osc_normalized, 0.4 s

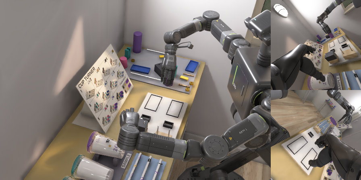R 350 -249 973, 8 5 -100, 10 99 6, 66, tips 15 7 125, 21 87 126, 4 88 126, -13 88 122, -27 90 109. L 570 179 1045, -3 -45 -89, 11 89 -45, 96, tips 15 12 123, 21 -106 124, 4 -106 125, -13 -107 122, -28 -104 102. Base. Camera 669 1136 2029, -8 -77 -63, -100 6 6

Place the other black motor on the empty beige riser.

[-0.041, -0.447, 0.064, -0.002, 0.051, -0.437, -0.39, 0.000, 0.000, 0.000, 0.000, 0.000, 0.000, 0.000, 0.000, 0.000, 0.000, 0.000, 0.000, 0.000, 0.000, 0.000, 0.000, -0.002, 0.000, 0.000, 0.000, 0.000, -1.00, 0.000, 0.000, 0.000, 0.000, 0.000, 0.000, 0.000, 0.000, 0.000, 0.000, 0.000, 0.000, 0.000, 0.000, 0.000, 0.000, 0.000, 0.000]
